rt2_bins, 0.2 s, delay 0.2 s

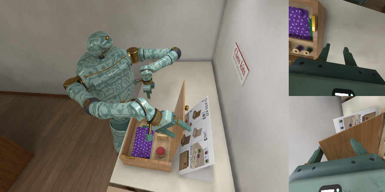R 746 -10 394, 57 47 -67, -53 -41 -74, 84. L 316 162 200, 0 0 -100, -62 79 0, 44. Base. Camera 952 -276 959, -61 37 -70, 63 76 -14

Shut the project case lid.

0 128 128 128 128 128 128 60 128 128 128 128 128 128 154 128 128 128
